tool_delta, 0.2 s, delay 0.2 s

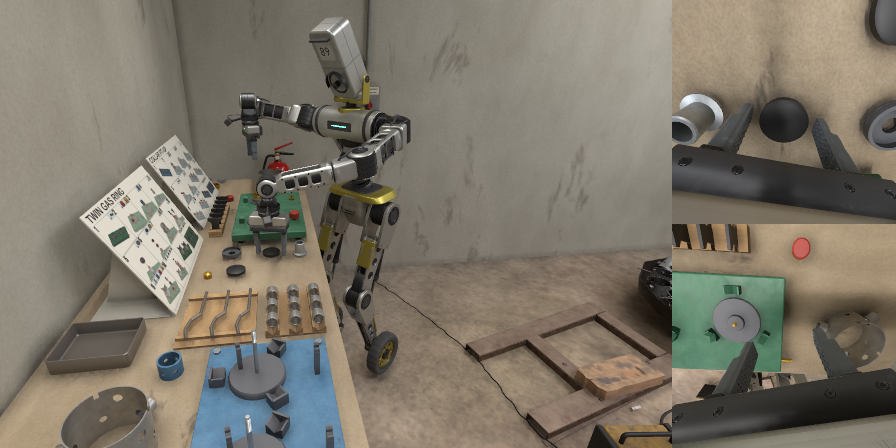R -339 365 1554, 0 100 0, -42 0 91, 66. L -198 553 1067, 0 100 0, -99 0 11, 71. Base. Camera 571, 0 40 92, 100 -1 0

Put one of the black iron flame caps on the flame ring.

R500500500 L500500502500500500460 B500500500
